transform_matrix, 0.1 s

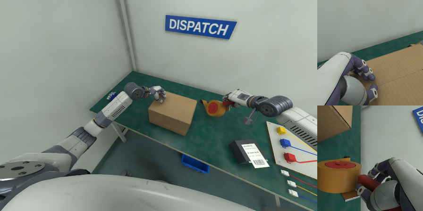R 618 -325 191, 49 -16 -85, 60 78 20, 7, tips 37 41 118, 23 72 125, 5 54 117, -13 30 94, -17 25 80. L 588 73 169, 5 -50 -87, -95 24 -19, 13, tips 18 -39 120, 21 -62 123, 4 -72 124, -13 -98 122, -27 -88 109. Base. Camera 126 14 665, 63 12 -77, 19 -98 0
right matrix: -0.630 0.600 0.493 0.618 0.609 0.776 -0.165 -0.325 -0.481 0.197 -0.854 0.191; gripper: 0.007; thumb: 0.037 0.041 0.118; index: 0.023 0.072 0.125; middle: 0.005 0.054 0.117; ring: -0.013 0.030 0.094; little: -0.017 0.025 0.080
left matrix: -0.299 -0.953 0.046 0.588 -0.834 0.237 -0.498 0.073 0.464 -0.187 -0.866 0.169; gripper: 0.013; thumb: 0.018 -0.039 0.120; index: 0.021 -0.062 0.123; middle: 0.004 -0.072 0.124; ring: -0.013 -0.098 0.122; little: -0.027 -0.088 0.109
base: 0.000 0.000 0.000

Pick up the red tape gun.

right matrix: -0.727 0.447 0.521 0.606 0.405 0.892 -0.200 -0.312 -0.554 0.066 -0.830 0.207; gripper: 0.000; thumb: 0.025 0.068 0.103; index: 0.023 0.055 0.120; middle: 0.005 0.048 0.114; ring: -0.013 0.029 0.093; little: -0.014 0.023 0.075
left matrix: -0.296 -0.954 0.040 0.587 -0.836 0.238 -0.495 0.074 0.463 -0.179 -0.868 0.164; gripper: 0.010; thumb: 0.017 -0.038 0.121; index: 0.021 -0.064 0.124; middle: 0.004 -0.068 0.124; ring: -0.013 -0.097 0.122; little: -0.027 -0.090 0.109
